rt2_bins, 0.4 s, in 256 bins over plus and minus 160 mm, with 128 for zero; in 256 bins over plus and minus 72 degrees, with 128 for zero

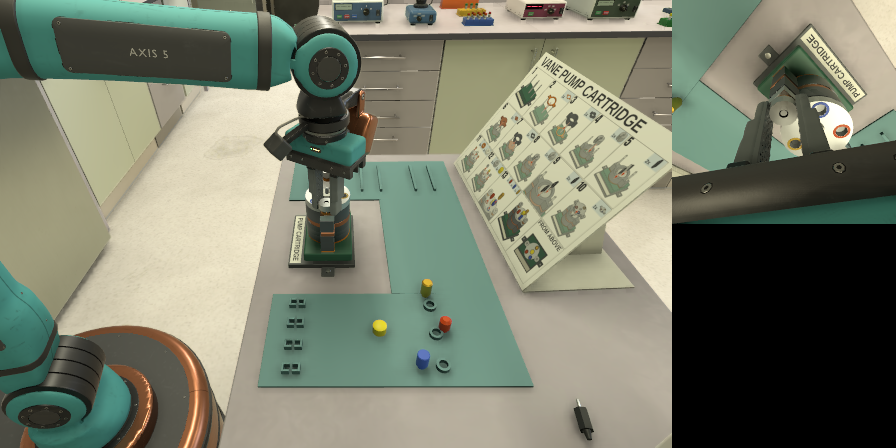R 587 112 122, 0 0 -100, -85 52 0, 24. Camera 609 -406 496, -1 78 -63, 100 0 -1

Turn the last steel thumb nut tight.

0 128 128 128 128 128 115 215
